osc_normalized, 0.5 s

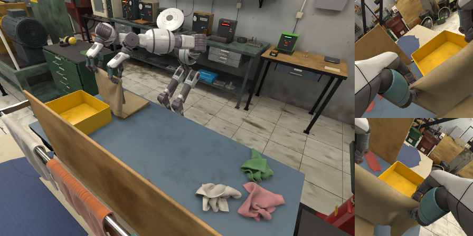R 951 0 298, 3 1 -100, 100 5 3, 4, tips 23 48 152, 30 72 154, 5 72 154. L 954 210 294, 2 0 -100, -100 8 -2, 5, tips 23 -49 151, 30 -74 154, 6 -73 154. Base. Camera 1586 1126 825, -65 -45 -61, -60 80 5

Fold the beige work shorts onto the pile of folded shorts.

[0.000, 0.000, 0.000, 0.000, 0.000, 0.000, 1.00, 0.000, 0.000, 0.000, 0.000, 0.000, 0.000, 0.000, 0.000, 0.000, 0.003, 0.006, 0.007, 0.000, 0.000, 0.000, 1.00, 0.000, 0.000, 0.000, 0.000, 0.000, 0.000, 0.000, 0.000, 0.000, 0.000, 0.000, 0.000]
